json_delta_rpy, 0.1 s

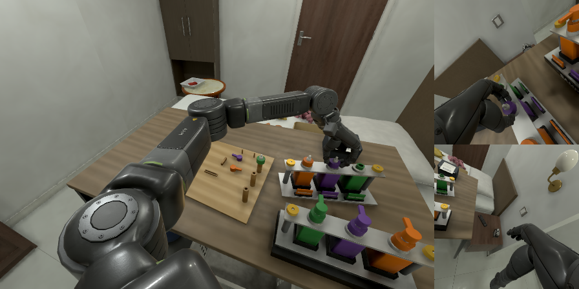R 365 -335 1190, 0 0 -100, 100 0 0, 96, tips 15 -12 123, 21 106 124, 4 106 125, -13 107 122, -28 104 102. L 604 197 981, 0 1 -100, -64 77 1, 25, tips 14 -27 124, 24 -68 125, 6 -67 125, -10 -41 58, -22 -41 53. Base. Head 54 37. Camera 63 70 1396, 44 65 -62, 81 -59 -3

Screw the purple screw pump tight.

{"left": {"position": {"x": -0.4, "y": -1.0, "z": -0.2}, "rotation": {"roll": 0.0, "pitch": 0.1, "yaw": -5.2}, "grip": 0.11, "thumb": {"thumb_x": 0.4, "thumb_y": 2.5, "thumb_z": 0.5}, "index": {"index_x": 0.7, "index_y": -1.3, "index_z": 0.3}, "middle": {"middle_x": -0.1, "middle_y": -0.9, "middle_z": 0.1}}}
